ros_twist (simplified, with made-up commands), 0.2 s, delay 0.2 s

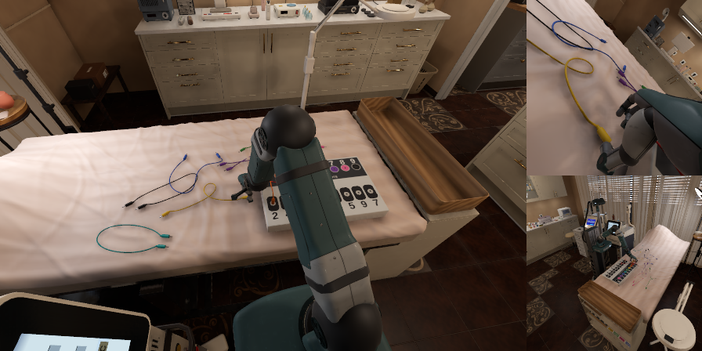R 603 104 12, 0 0 -100, 99 16 0, 36, tips 15 12 111, 15 82 112, 6 44 74. Base. Head -12 49. Camera 16 156 798, 64 -14 -75, -21 -98 0

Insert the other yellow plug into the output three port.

twist: {linear: {x: -0.008, y: 0.061, z: 0.113}, angular: {x: 0.09, y: 0.02, z: 0.00}}
gripper: {position: 0.035}
thumb: {thumb_x: 0.000, thumb_y: 0.000, thumb_z: 0.000}
index: {index_x: 0.000, index_y: 0.000, index_z: 0.000}
middle: {middle_x: 0.000, middle_y: 0.000, middle_z: 0.000}
cmd_vel: {linear: {x: 0.000, y: 0.000}, angular: {z: 0.00}}
head: {pan: 0.00, tilt: 0.00}
